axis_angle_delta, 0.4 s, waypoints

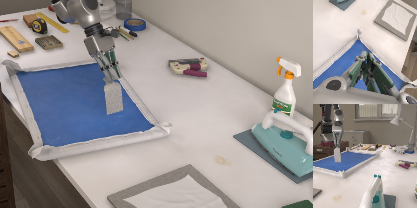R 663 -567 197, 16 -51 -85, -96 -29 -1, 4. Camera -109 -1913 998, 50 70 -51, 83 -56 4

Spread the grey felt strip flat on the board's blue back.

position: -1.7 5.5 -4.6; rotation: 0.79 0.44 -0.42 3.0; gripper: 0.0
